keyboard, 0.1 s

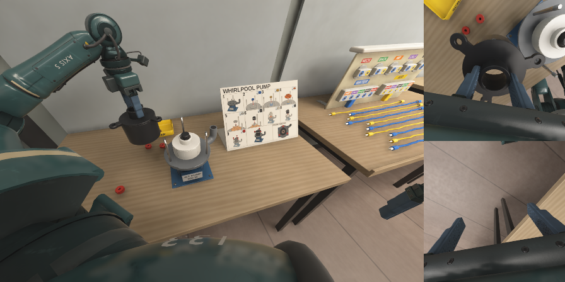R 414 302 93, 0 100 0, -88 0 48, 110. L -253 232 417, 0 100 0, 74 0 -67, 49. Base. Head 29 41. Camera 507, 0 66 75, 100 0 0

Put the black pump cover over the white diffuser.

L> d4 r5 x6
